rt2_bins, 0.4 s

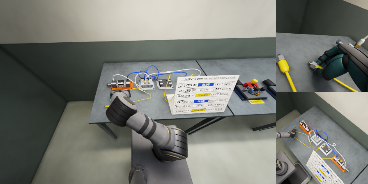R 444 351 864, -8 36 -93, 84 52 13, 8, tips 13 27 104, 19 48 105, 5 48 105. Base. Camera 12 155 1544, 59 -3 -81, -6 -100 0

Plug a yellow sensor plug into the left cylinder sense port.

0 128 128 139 128 128 128 255 128 128 128 128 128 128 128 128 128 128 128 128
